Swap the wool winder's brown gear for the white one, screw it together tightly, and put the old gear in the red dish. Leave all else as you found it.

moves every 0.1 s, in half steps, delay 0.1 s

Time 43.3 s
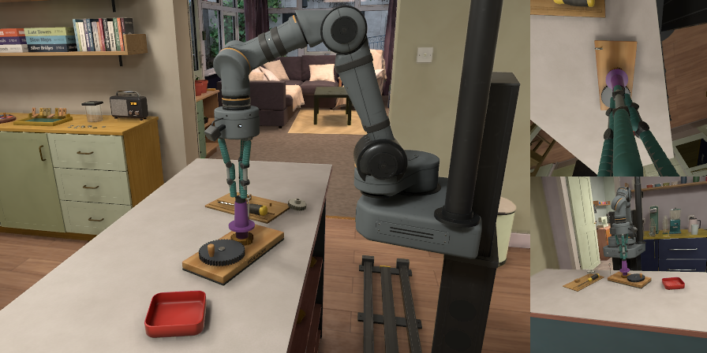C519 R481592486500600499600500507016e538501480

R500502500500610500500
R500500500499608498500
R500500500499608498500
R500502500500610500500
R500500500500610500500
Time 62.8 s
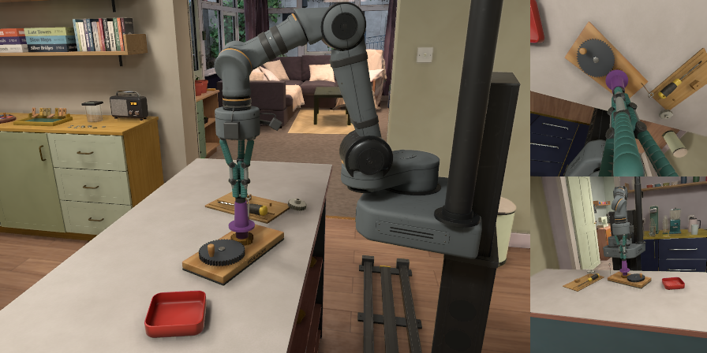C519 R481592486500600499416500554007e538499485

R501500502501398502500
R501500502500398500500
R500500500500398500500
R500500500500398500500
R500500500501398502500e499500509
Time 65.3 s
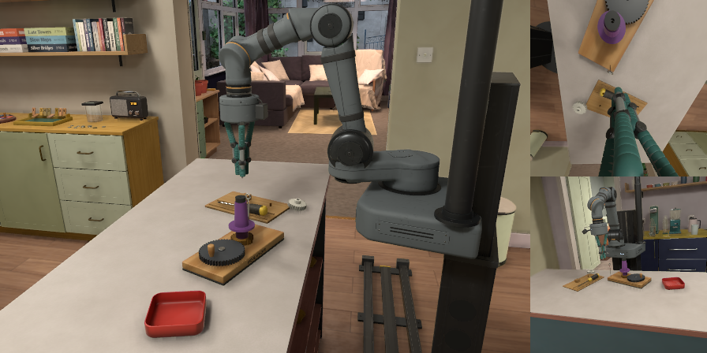C519 R481590521500600499420499440007e536499506

R496548594501534502500
R495550592501534502500
R498550593503534501500
R495548592503532501500
R495546588501532502500
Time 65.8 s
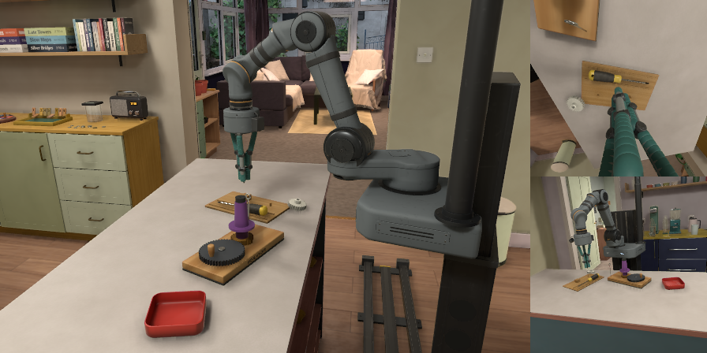C519 R481604546500600499405500469007e526502520

R497544570501528502500
R498538550503522501500
R498530527503516501500
R497524510502510499500
hold
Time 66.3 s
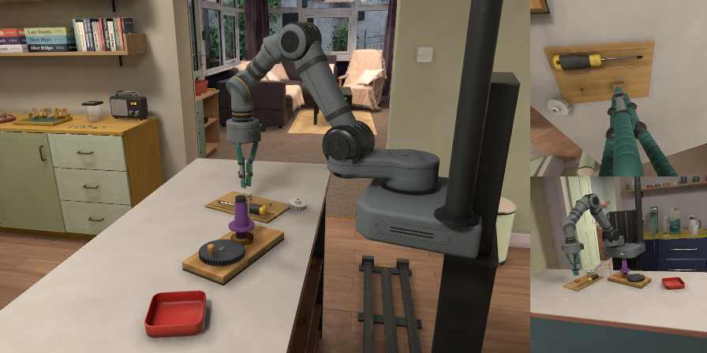C519 R480615563500600499400500492007e520508533

R500504500
hold
hold
hold
hold
hold
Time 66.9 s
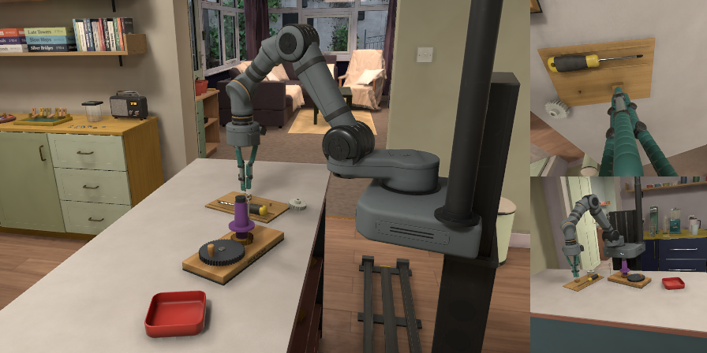C519 R480617563500600500400500494007e519509533

R500502500
R500506500
R501510502
R501510502
hold
hold
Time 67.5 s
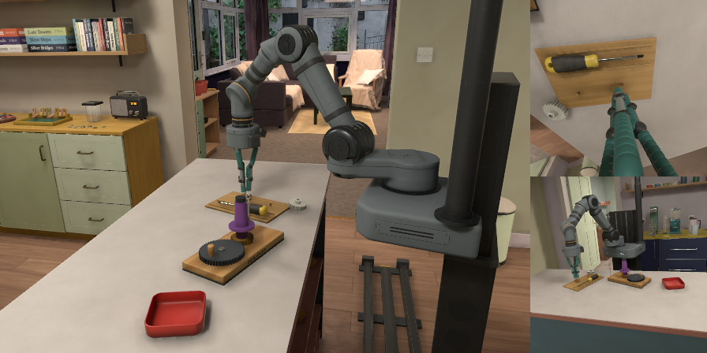C519 R481619563500600499400500494007e518509534

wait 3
R500504500
R500506500
R500506500
R500506500
R500506500
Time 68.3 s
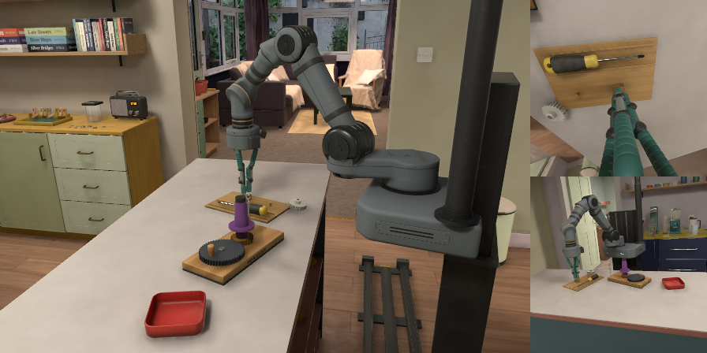C519 R481619563500600499400500494007e518509534

R500506500
hold
hold
hold
R500504500
R500508500500500500510
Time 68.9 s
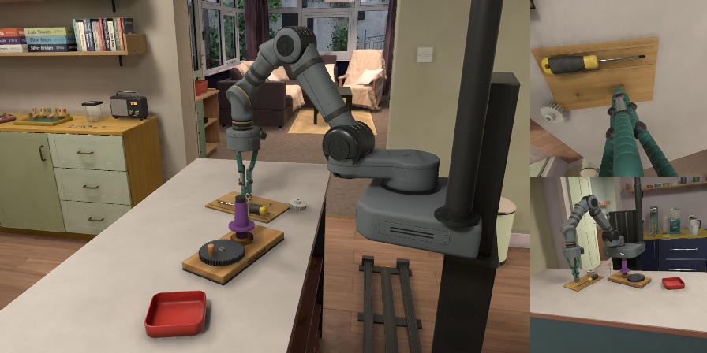C519 R481621563500600499400500494007e518510535

R500506500500500500508
hold
hold
hold
hold
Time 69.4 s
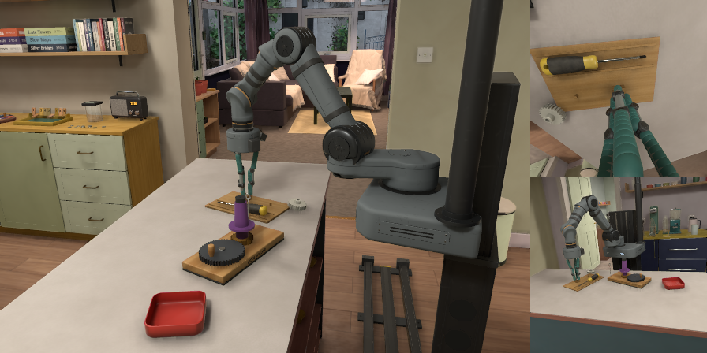C519 R481622563500600500400500494015e517510535

R500488500
R499474498
R500456494
R502444489499500503524
R501446480498502507500
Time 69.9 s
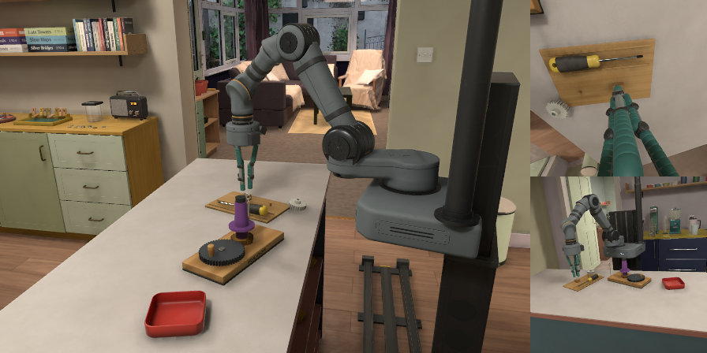C519 R481615563500600500400500494015e519508533

R501454470497504514500
R499454449496504523500e557470443
R499450432496506529500
R499444419498508533500
R498442417496508534500
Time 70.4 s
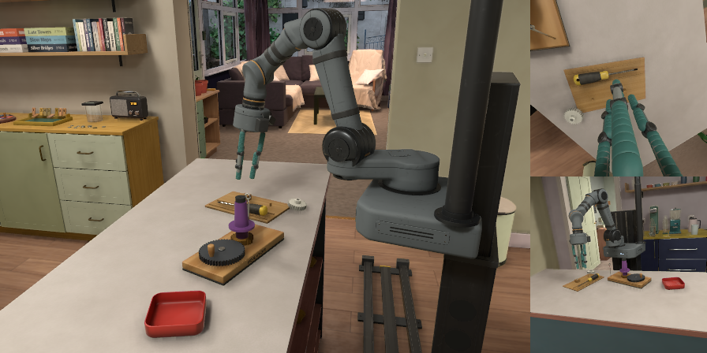C519 R480601550480598498402480498039e533500520

R499444415494508534500
R498448413493506533500
R501460408495506526500
R502472405496508512500
R504480404496508491500
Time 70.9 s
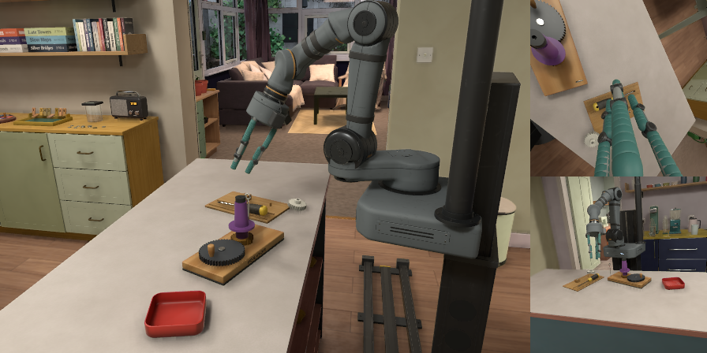C519 R480587526453588499412453506039e558498497

R504484406498506473500
R508492409499508464500
R508498409501508463500
R508502409499508464500
R507504414498508467500
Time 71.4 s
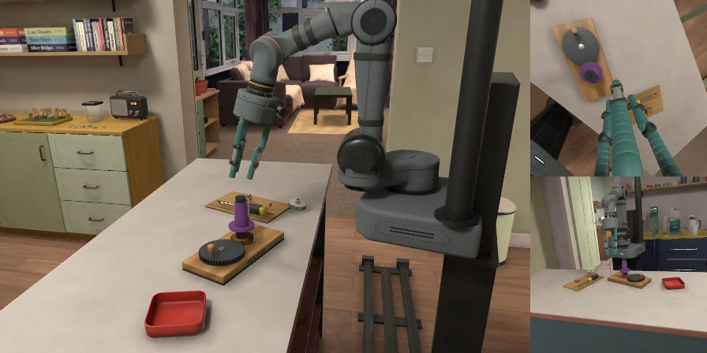C519 R481584500477597500404477513039e556497487

R505510431498506473500
R505514451500504478500
R502518473499502486500
R500520489498502490500
hold
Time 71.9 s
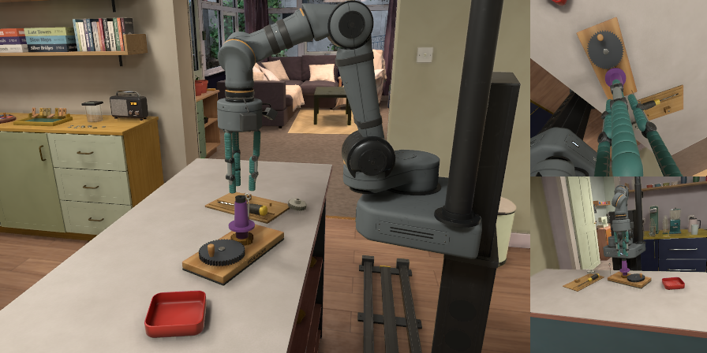C519 R482588486498600501402498518039e542499484

R501504502
hold
hold
hold
hold
hold
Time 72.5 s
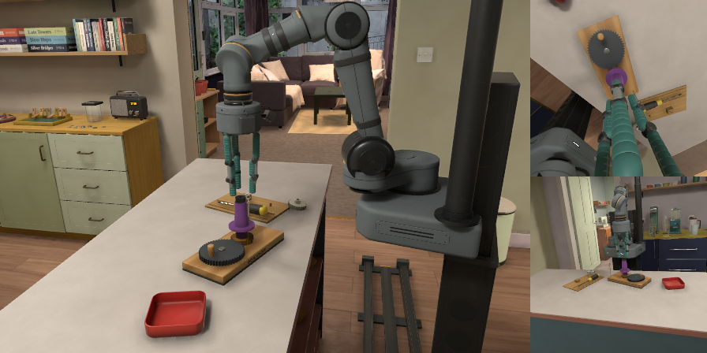C519 R482589486499600500402499518039e540499484

R497512499499500498500
R495522498
R496526500
R500522500
R502512499
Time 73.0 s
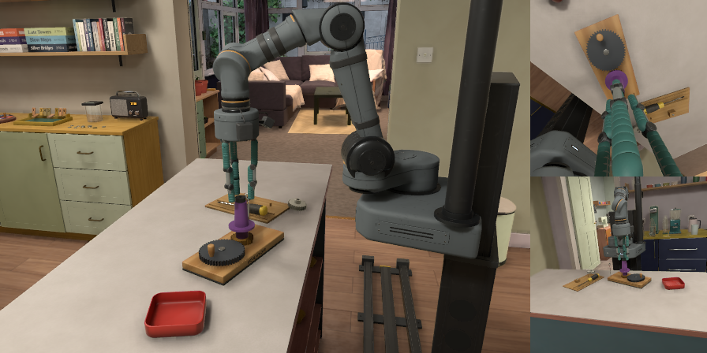C519 R481593486501600500402501518039e538500484

hold
hold
R500500500500500500461
hold
hold
hold
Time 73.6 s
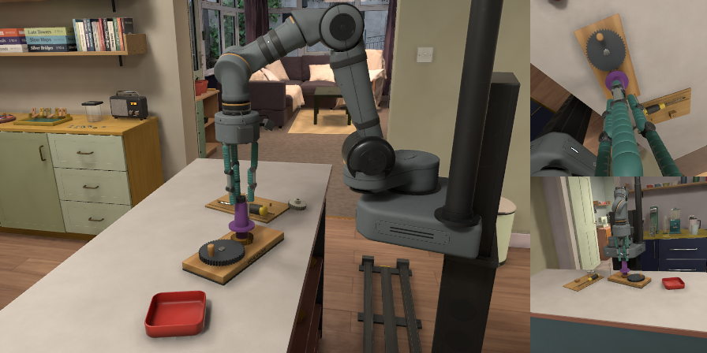C519 R481594486500600500402500518032e537500484

hold
hold
hold
hold
hold
